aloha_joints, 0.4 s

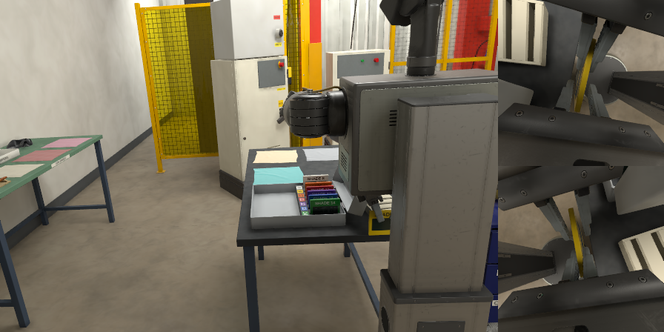R joints 71 28 -112 135 -37 -37 82, 282 -34 82, 0 57 -82, 100 0 0, 9. L joints 85 5 -120 133 -50 -34 116, 281 13 83, 0 -34 -94, -100 -1 0, 28. Torso joints 792. Base. Camera -895 367 662, 95 6 -31, 4 -100 -6
[1.492, 0.085, -2.096, 2.317, -0.873, -0.591, 2.018, 0.25, 1.238, 0.488, -1.963, 2.358, -0.639, -0.640, 1.425, 0.08, 0.792, 0.000, 0.000, 0.000]

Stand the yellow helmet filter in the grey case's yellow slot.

[1.493, 0.085, -2.095, 2.317, -0.873, -0.590, 2.018, 0.16, 1.238, 0.489, -1.963, 2.359, -0.638, -0.640, 1.424, 0.05, 0.792, 0.000, 0.000, 0.000]
